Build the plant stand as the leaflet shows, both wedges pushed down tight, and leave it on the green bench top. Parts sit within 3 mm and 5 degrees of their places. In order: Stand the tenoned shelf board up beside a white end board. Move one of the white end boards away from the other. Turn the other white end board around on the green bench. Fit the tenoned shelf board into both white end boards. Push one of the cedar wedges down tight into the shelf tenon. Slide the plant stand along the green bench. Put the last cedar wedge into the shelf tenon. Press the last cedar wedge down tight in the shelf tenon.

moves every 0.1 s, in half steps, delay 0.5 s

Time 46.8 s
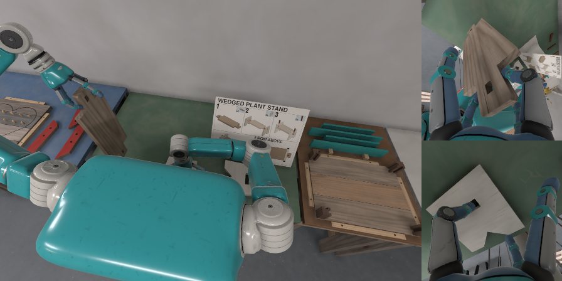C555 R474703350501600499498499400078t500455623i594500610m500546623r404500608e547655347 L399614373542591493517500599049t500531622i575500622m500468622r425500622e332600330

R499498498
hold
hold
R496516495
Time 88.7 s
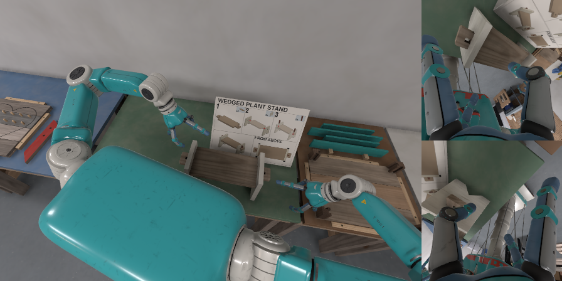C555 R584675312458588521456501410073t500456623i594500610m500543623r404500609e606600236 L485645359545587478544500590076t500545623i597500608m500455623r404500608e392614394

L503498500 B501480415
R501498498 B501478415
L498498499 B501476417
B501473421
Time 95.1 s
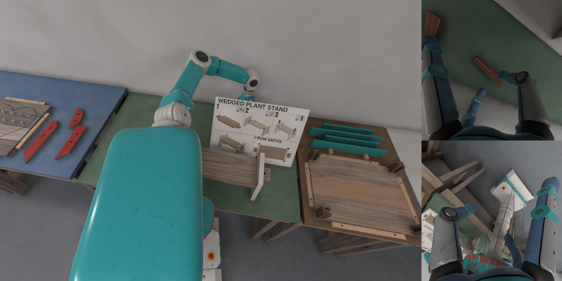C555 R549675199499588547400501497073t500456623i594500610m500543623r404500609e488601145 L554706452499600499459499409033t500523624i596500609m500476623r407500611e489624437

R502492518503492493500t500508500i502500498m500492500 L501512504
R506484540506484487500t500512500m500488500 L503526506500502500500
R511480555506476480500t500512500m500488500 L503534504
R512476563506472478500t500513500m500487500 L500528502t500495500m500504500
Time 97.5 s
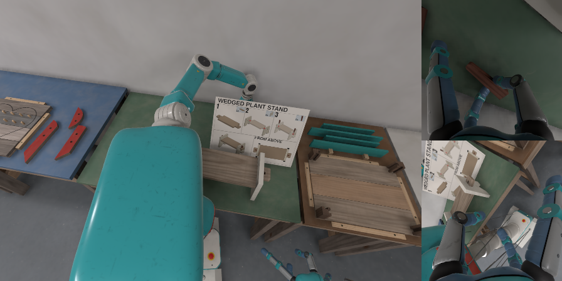C555 R563653263503570571465567435033t500476623i597500608m500523623r406500611e529628160 L554710454500600500457500410011t500512622i588500615m500488622r413500616e490627436

hold
hold
Li498500501r501500500
R498496498
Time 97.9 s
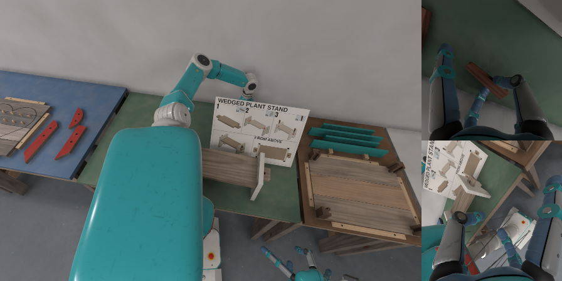C555 R563653264503570571467568435033t500476623i597500608m500523623r406500611e530629161 L554709453500600500457500410011t500512622i582500619m500488622r417500619e490626436

Lr503500501
Lr504500502
R503494516501494494500 L500480498500498500500
R508484543505482485500 L500450492i499500500r504500502
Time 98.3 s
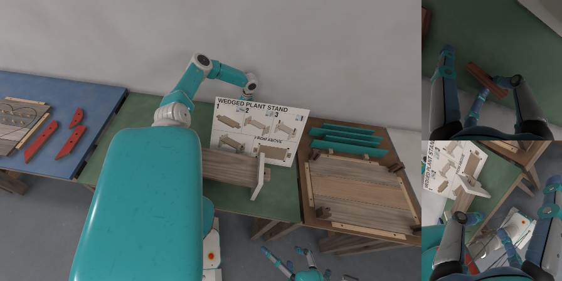C555 R563653264503570571466568435033t500476623i597500608m500523623r406500611e530629161 L554709453500600500457500410011t500512622i580500620m500488622r418500619e490626436

R512476563508472478500r498500498 L502422479498496500500
R515474566508470476500 L504404467494492503500
R512476561506474478500 L506398458494490503500i498500501
R510480553507478482500 L506396456494488503500
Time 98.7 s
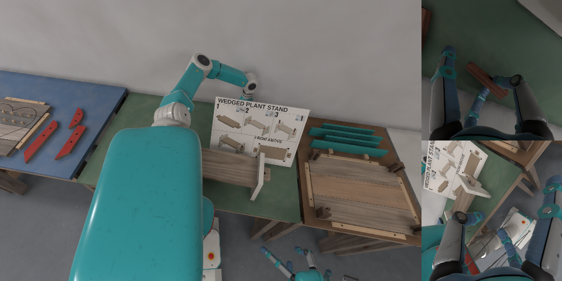C555 R563652264503570571467568435033t500476623i597500608m500523623r406500611e530629161 L554709453500600500457500410011t500512622i579500621m500488622r422500621e490626436

R507486537506484487500r498500498 L504398456494488503500
R501492516 L505396454493490504500
R498494502 L505396454493490505500
R498496498500500500500r498500498 L505396454495488505500
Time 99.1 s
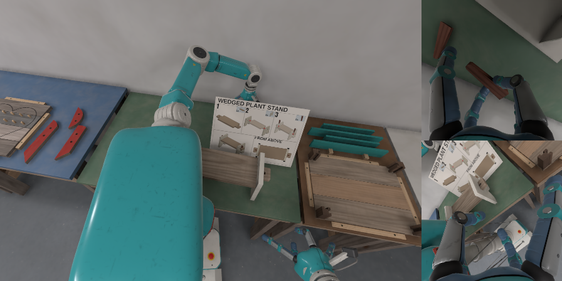C555 R566648277499566575491575434034t500476623i597500608m500523623r407500611e539631170 L555692448499600498461497408011t500512622i578500621m500488622r425500622e487618437

Rr496500496 L505398452494488503500
L506402450493488504500
L507410442491486506500
L510422425491482508500
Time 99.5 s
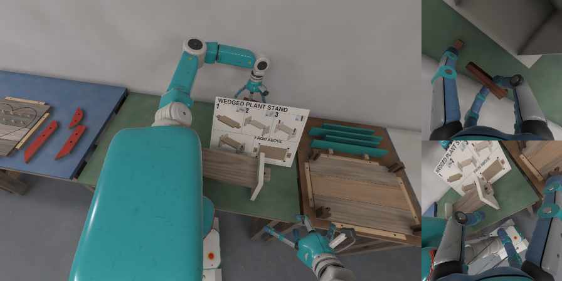C555 R567646283497564577503577436034t500476623i597500608m500523623r408500612e544632177 L556667437496600493470492405011t500512622i576500622m500488622r425500622e486608436

L511444410489478508500
L511466400487476509500
L512482396487476509500e533504491
L513492391485474509500
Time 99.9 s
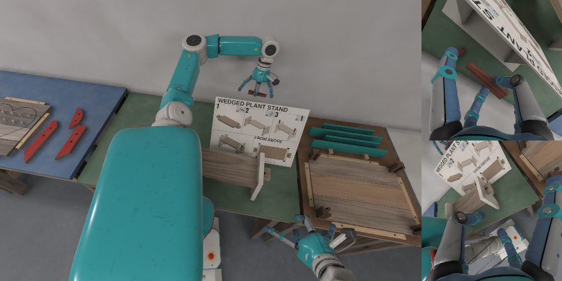C555 R567646283497564576503577436034t500476623i597500608m500523623r408500612e544632177 L557649427494599488478487403011t500512622i576500622m500488622r425500622e487605435

L513496389485472507500
L511500392485474509500
L511498392485474509500
L511498392487474509500
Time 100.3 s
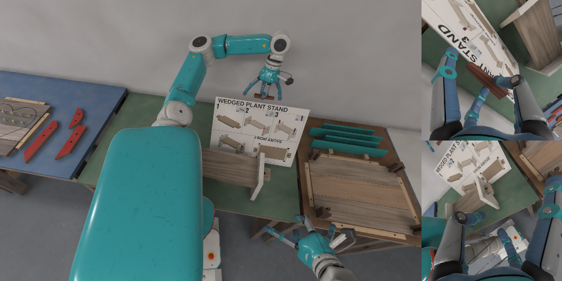C555 R567646283497564576503577436034t500476623i597500608m500523623r408500612e544632177 L560638405490597478497478403011t500512622i576500622m500488622r425500622e497605433

L511498390487472509500
L511498392485472509500e544510477
L511498390485472507500e544510475
L511500392487474507500e547508470
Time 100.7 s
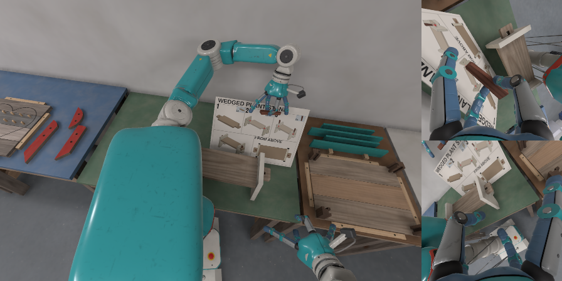C555 R567646283497564576503577436034t500476623i597500608m500523623r408500612e544632177 L562638381490594466518468407011t500512622i576500622m500488622r425500622e506608430

L511502392487474509500
L511508392485474509500
L511514392485474507500
L510520394487474507500
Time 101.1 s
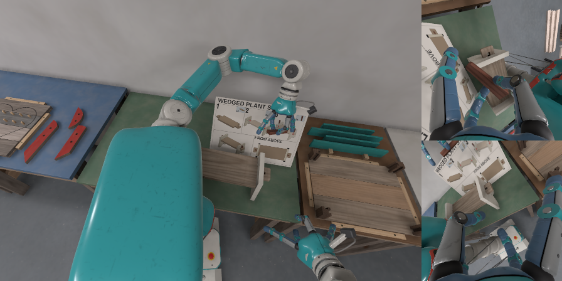C555 R567646283497564576503577436034t500476623i597500608m500523623r408500612e544632177 L565638357492589455538461416011t500512622i576500622m500488622r425500622e516611425

L510524396487474509500
L510530394485474509500
L510534404489478506500
L506540417493484504500
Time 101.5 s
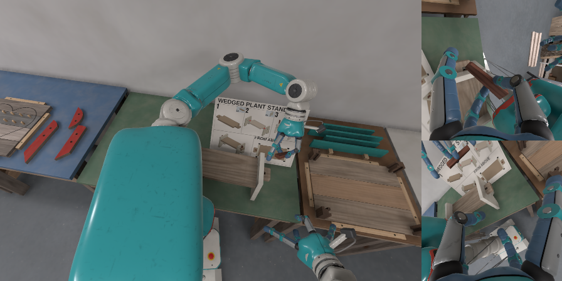C555 R567646283497564576503577436034t500476623i597500608m500523623r408500612e544632177 L567640336495584447554457427011t500512622i576500622m500488622r425500622e524613419

L503542434494490501500
L500546449496494501500
L500536467
L499514486
